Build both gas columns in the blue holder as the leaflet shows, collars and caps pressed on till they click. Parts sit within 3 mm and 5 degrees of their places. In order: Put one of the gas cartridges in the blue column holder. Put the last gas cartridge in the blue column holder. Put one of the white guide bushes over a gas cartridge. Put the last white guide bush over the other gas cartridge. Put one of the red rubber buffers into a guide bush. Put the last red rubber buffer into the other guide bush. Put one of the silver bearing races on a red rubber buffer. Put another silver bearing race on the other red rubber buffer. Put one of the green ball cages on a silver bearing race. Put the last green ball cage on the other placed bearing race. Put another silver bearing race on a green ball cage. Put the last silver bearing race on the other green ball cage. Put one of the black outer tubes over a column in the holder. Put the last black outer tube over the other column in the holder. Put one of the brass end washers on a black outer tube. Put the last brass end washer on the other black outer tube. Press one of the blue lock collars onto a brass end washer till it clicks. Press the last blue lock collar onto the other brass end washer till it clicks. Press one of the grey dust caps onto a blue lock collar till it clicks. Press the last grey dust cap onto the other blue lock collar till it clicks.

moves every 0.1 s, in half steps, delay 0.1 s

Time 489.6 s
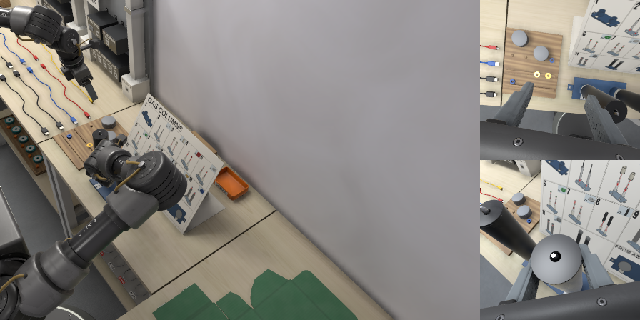C546 R441761493505564576600500493050e479681408 L406736544521597515558500419069e330670537

hold
hold
hold
hold
R500498497499500501500
hold
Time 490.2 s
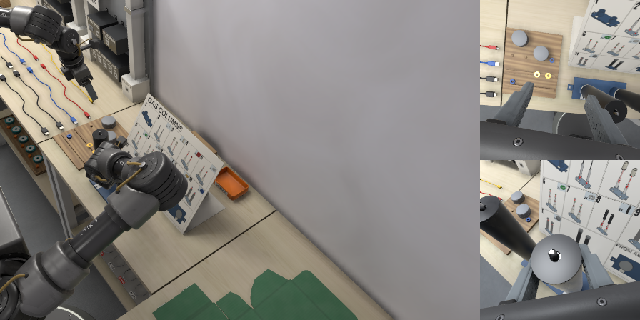C546 R441763493505564576600500493050e479683409 L406736544521597515558500419069e330670537

hold
R499498499500500500520 L497522500499500504500
R500498497 L496550501497500506500
R500486483 L494576506496500507500
R499470465 L494590508493500507495
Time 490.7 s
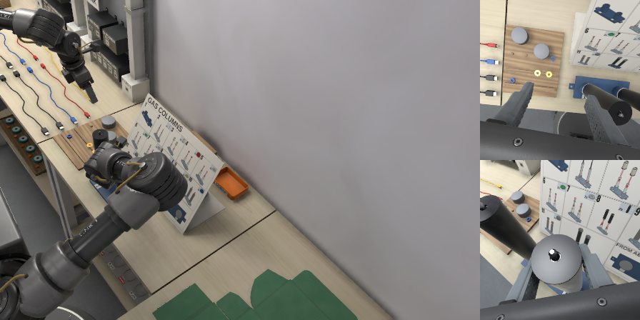C546 R441763493505564576600500493055e479683409 L405740544519597514558500419069e331672539

R497456450 L490602507493500510500e518542527
R497444445497504500500 L491606506493500510491e522542526
R499424459493510501500 L491608506493500510500e525546526
R503406477490514501500 L491608508494500508491e526552524
R510396485486520503500 L490608510494500508500e525562526
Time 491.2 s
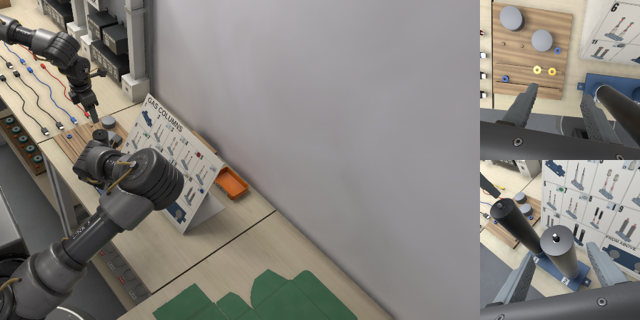C546 R440750482507566575600501490070e476669399 L404767546511599508558500419058e337683546

R520402478483524503500 L490604507493500510490e524570527
R542424454483526505500 L491602506493500510500
R562456432483524508500 L494596506494500508494e521570522
R575486419484522507500 L496578504494500506500
R579502415486522508500e528496423 L497558503496498504500
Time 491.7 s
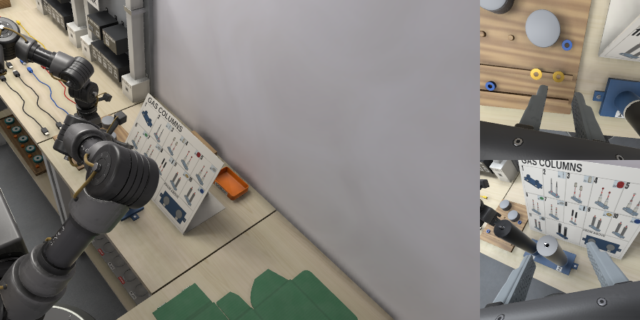C546 R448729473518576563596502470070e468653382 L401794548502600502558500419033e344700552

R576508415487520507500 L497530503
R576508412487520507500 L497510500
R576508412487520507500
R575510413487520507500e525516423
R576510415487520507500e521516424
